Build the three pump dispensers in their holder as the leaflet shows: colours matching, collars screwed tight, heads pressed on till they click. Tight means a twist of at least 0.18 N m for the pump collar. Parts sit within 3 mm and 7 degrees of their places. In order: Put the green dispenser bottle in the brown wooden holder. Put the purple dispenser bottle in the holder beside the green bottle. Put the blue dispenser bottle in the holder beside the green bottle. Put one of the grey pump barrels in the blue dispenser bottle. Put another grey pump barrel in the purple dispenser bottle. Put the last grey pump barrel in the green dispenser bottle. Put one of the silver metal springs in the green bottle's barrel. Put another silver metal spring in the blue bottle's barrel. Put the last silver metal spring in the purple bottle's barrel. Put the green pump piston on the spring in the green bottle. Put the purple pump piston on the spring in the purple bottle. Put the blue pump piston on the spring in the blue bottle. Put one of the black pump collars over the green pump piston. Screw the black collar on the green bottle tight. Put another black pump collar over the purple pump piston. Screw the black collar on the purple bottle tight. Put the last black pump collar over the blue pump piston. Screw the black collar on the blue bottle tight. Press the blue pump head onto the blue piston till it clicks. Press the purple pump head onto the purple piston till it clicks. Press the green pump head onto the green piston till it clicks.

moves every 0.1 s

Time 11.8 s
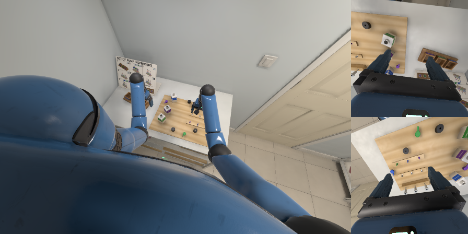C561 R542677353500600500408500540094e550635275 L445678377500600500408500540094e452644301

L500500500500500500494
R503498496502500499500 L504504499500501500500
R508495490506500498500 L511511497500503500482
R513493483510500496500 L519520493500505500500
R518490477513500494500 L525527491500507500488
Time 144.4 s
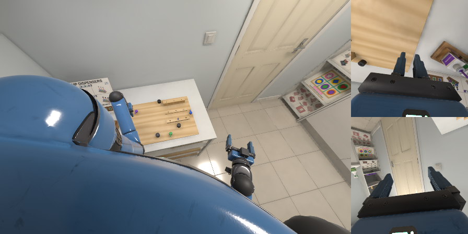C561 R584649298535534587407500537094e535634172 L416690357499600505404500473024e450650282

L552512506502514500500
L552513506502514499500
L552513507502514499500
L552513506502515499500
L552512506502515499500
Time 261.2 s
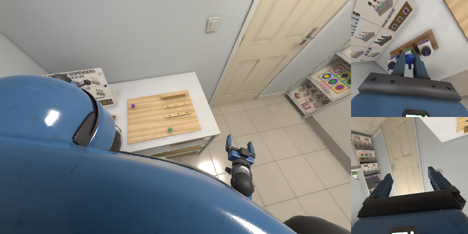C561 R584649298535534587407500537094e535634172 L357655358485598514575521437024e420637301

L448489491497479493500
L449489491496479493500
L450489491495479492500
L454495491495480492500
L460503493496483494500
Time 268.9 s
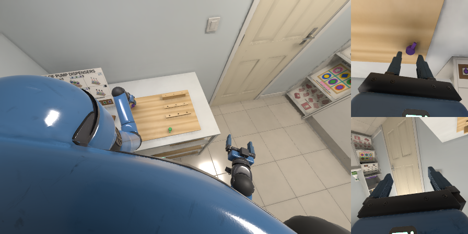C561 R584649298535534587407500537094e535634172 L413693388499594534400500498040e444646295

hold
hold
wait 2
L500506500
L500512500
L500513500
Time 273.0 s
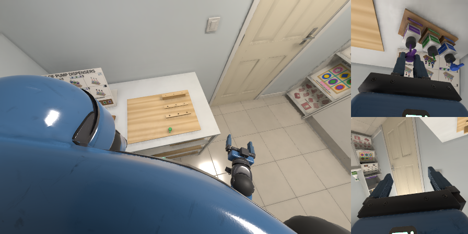C561 R584649298535534587407500537094e535634172 L369659352493594533402500480024e427644289

hold
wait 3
L499504501499500499500
L499509501
L500509501
L500508501
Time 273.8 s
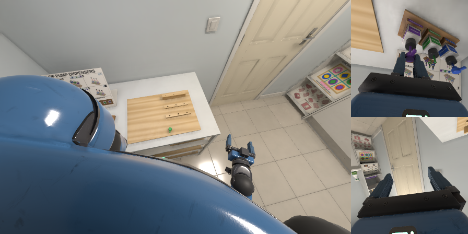C561 R584649298535534587407500537094e535634172 L368662353494594533402500480024e427644289

L500507500
L500508500
L500511500
L500513501
hold
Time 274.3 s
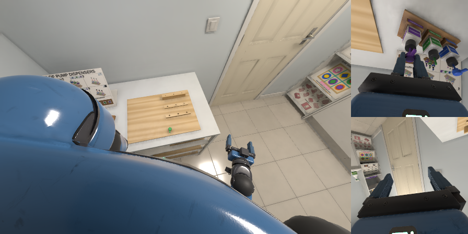C561 R584649298535534587407500537094e535634173 L368665354493594533402500480024e428644289

hold
hold
hold
L500504500
L500500499
L500497500
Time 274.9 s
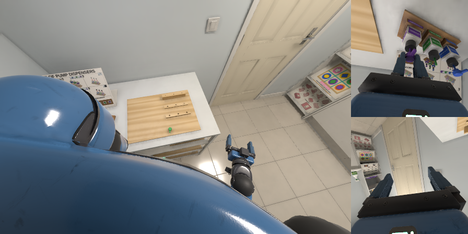C561 R584649298535534587407500537094e535634172 L368664353493594533402500480024e428644289

L500494500
hold
hold
hold
hold
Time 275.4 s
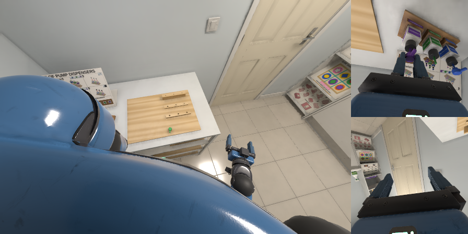C561 R584649298535534587407500537094e535634172 L368663353494594533402500480024e427644289

hold
L500502500
L500504500500500500516
hold
hold
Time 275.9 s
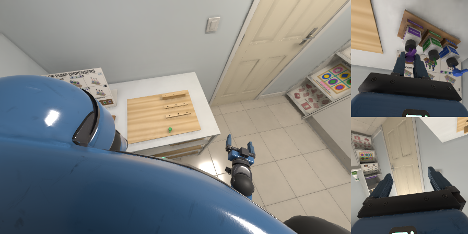C561 R584649298535534587407500537094e535634172 L368664353494594533402500480031e428644289

hold
L500498500
L500488500
L502477500
L512474500502501502500
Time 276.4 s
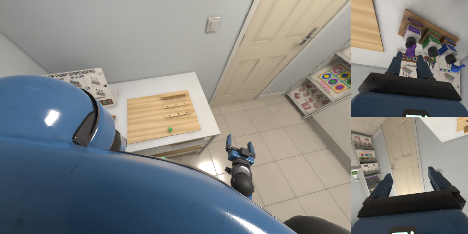C561 R584649298535534587407500537094e535634172 L369659353493594533402500480040e426643290

L524478500503502504500
L538494500502503503500
L548511500501503501500
L551519500499503498500
L551519499498504497500
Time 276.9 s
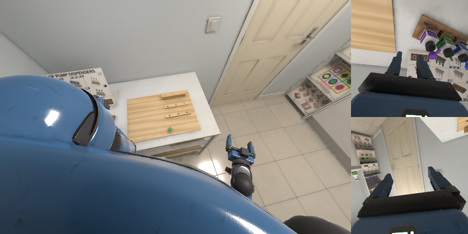C561 R584649298535534587407500537094e535634172 L390658353492593535401498484040e439648284

L551519499498504497500
L551519498498504498500
L551519497499504499500
L551518496500504499500
L551518494500504499500
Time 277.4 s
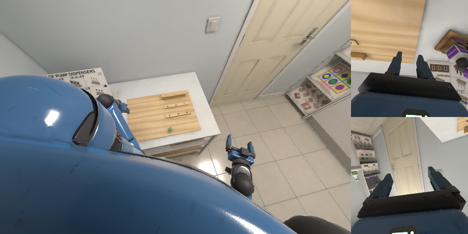C561 R584649298535534587407500537094e535634172 L418668352497594533400500492040e453651270

L550518493500503499500
L550517492501503499500
L550517491501504500500
L550517490500504500500
L550517489500503499500
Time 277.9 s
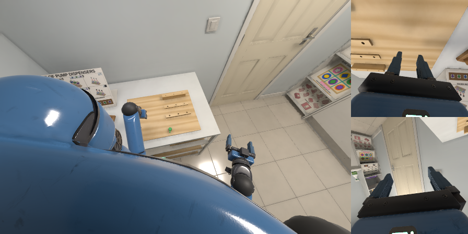C561 R584649298535534587407500537094e535634172 L443677347498594534400499498040e458651253

L550517488500503499500
L550517487500504499500
L550517487501504499500
L549517487500503499500
L548516488500503499500
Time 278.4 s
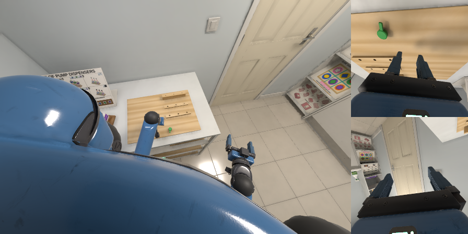C561 R584649298535534587407500537094e535634172 L473687340501594534400499504040e449649245

L544515489500503499500
L534511492500503499500
L522507495
L513504497
L508502499
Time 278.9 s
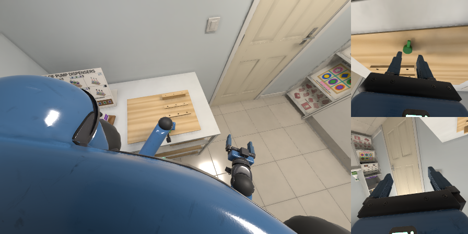C561 R584649298535534587407500537094e535634172 L489693335502594534400500508040e444649249

L504501500
L502501500
hold
hold
hold
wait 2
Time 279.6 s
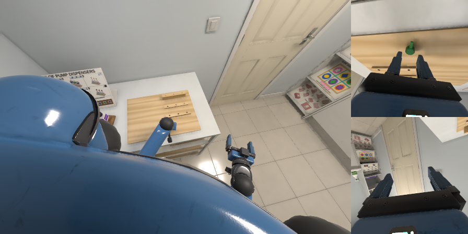C561 R584649298535534587407500537094e535634172 L490693335503594534400500508040e445649250

L500506500
L500512500500501500500
L500512500
L500510500
L500507500
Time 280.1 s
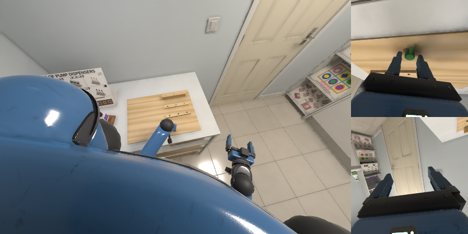C561 R584649298535534587407500537094e535634172 L490699335503594534400500509040e444649249

L500505499
hold
hold
L500500500500500500460
hold
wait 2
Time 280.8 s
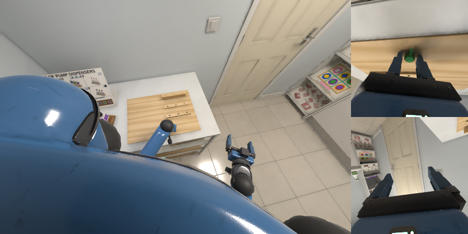C561 R584649298535534587407500537094e535634172 L490700335503594534400500509031e444649249

hold
hold
hold
hold
L500487500
L497475501
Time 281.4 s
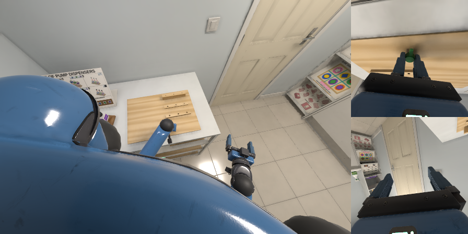C561 R584649298535534587407500537094e535634172 L490697335503594534400500509025e444649249

L483474506
L467477511
L457481513
L452484514500499501500
L451485515
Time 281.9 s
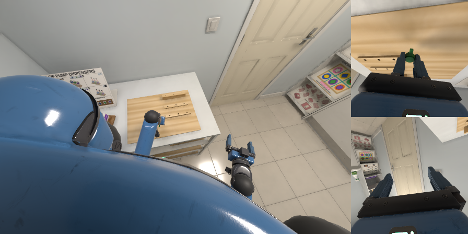C561 R584649298535534587407500537094e535634172 L470685342504594534400501508025e450649246

L451486516
L451486516
L451486515500499501500
L451485515
L450485515
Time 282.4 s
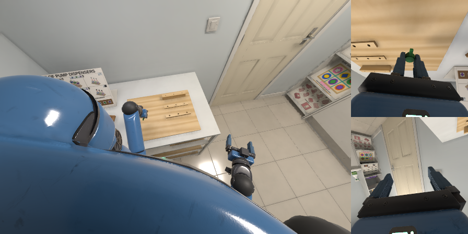C561 R584649298535534587407500537094e535634172 L443676350503594534400500508025e458651256

L450485514
L450485513
L450485511500499500500
L450484510
L450484508
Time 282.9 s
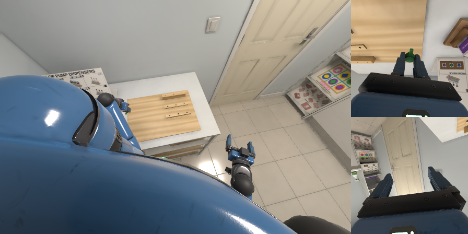C561 R584649298535534587407500537094e535634172 L418669356503594535400501507025e451651274

L450483505
L450482503500499501500
L449482502501499502500
L449482501502499503500
L450482499503499504500
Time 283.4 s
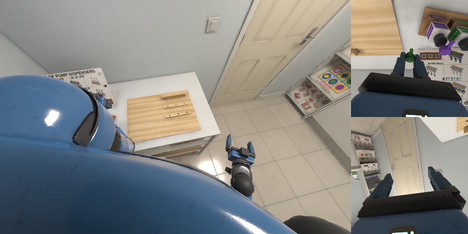C561 R584649298535534587407500537094e535634172 L388658358500593537400498506025e436647287

L450482497503499504500
L450481496503499504500
L450481495502499504500
L450482495
L450484495499500501500
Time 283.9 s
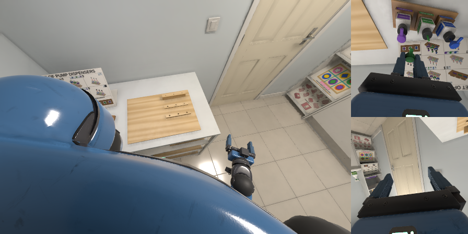C561 R584649298535534587407500537094e535634172 L360648355495592540400493505025e419640293

L453489494498499499500
L468508495497499497500
L484526497497500496500
L494528499497500496500
L500520499498499497500
